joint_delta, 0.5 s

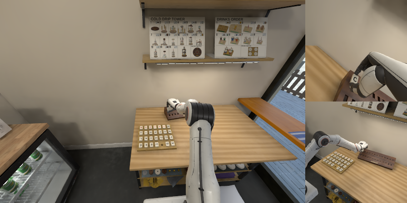R joints 13 48 82 110 26 -136, 900 -83 107, 43 8 -90, 89 15 44, 18, tips 21 40 177, 21 94 178, 9 64 89, -14 60 80, -31 60 72. Torso joints 520. Base. Camera 31 150 805, 82 -6 -57, -7 -100 0

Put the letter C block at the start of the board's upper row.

R497521483517501484485t501513497i502487497m500499500r500500500l501500500 B500500500
